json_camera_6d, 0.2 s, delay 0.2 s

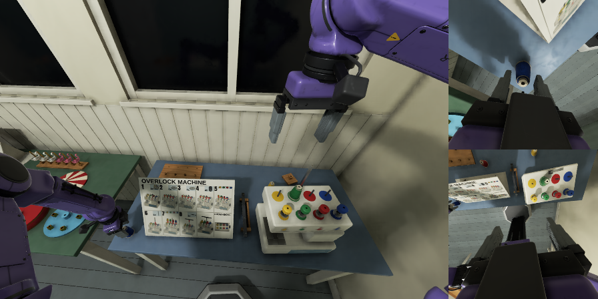R 159 -32 326, 0 73 68, 100 -2 2, 94. L -461 365 691, -1 73 68, 39 63 -67, 50. Base. Camera 1520, 0 -73 -68
{"right": {"position": [0.159, -0.032, 0.326], "rotation": [-0.029, -0.684, 0.729, 1.000, -0.019, 0.022], "gripper": 0.094}, "left": {"position": [-0.461, 0.365, 0.691], "rotation": [0.920, -0.263, 0.291, 0.392, 0.626, -0.674], "gripper": 0.050}, "base": [0.000, 0.000, 0.000]}

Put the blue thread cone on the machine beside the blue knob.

{"right": {"position": [0.159, -0.032, 0.326], "rotation": [-0.029, -0.684, 0.728, 1.000, -0.019, 0.022], "gripper": 0.094}, "left": {"position": [-0.461, 0.368, 0.693], "rotation": [0.920, -0.263, 0.291, 0.392, 0.627, -0.673], "gripper": 0.010}, "base": [0.000, 0.000, 0.001]}
